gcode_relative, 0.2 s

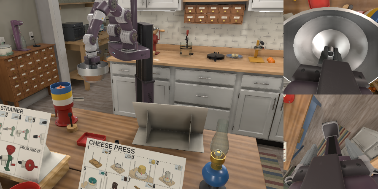R 274 -37 1225, 0 0 -100, 0 -100 0, 94. L 392 414 1137, -1 0 -100, 54 -84 -1, 21. Base. Camera 639 1777 1588, -36 -84 -40, -92 40 -1

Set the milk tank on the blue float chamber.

T1 G91 G1 X1.8 Y0.5 Z-0.4
T2 G91 G1 X1.6 Y0.5 Z-0.8 A0.0 B0.0 C0.0 S0.0
M100 (base) 33.5 11.1 -4.0
